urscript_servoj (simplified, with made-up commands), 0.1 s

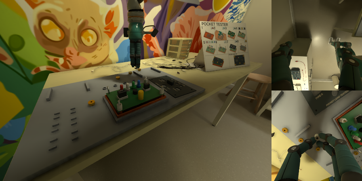R joints 103 73 -82 96 -84 78 80, 538 -266 90, -1 1 -100, -83 56 2, 1, tips 0 -9 146, 12 13 148, -12 6 146. L joints 67 131 -28 95 -55 105 -85, 338 506 386, 0 0 -100, 0 -100 0, 126, tips 0 75 145, 12 -74 147, -12 -74 147. Torso joints 397. Base. Head -31 31. Camera 174 -47 206, 73 -44 -51, -52 -86 0
right: servoj([1.7986, 1.2657, -1.4346, 1.6693, -1.4723, 1.3629, 1.3899])
right: rq_move(252)
right: set_thumb([0.000, -0.009, 0.146])
right: set_index([0.012, 0.013, 0.148])
right: set_middle([-0.012, 0.006, 0.146])
left: servoj([1.1717, 2.2839, -0.4882, 1.6570, -0.9536, 1.8278, -1.4849])
left: rq_move(0)
left: set_thumb([0.000, 0.075, 0.145])
left: set_index([0.012, -0.074, 0.147])
left: set_middle([-0.012, -0.074, 0.147])
set_torso([0.397])
set_base([0.000, 0.000, 0.0000])
set_head([-0.5442, 0.5402])

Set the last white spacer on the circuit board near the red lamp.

right: servoj([1.8473, 1.2173, -1.4570, 1.7784, -1.4628, 1.3697, 1.6900])
right: rq_move(255)
right: set_thumb([0.000, -0.004, 0.144])
right: set_index([0.012, 0.006, 0.146])
left: servoj([1.1716, 2.2824, -0.4936, 1.6597, -0.9547, 1.8236, -1.4850])
set_torso([0.398])
set_head([-0.5418, 0.5398])
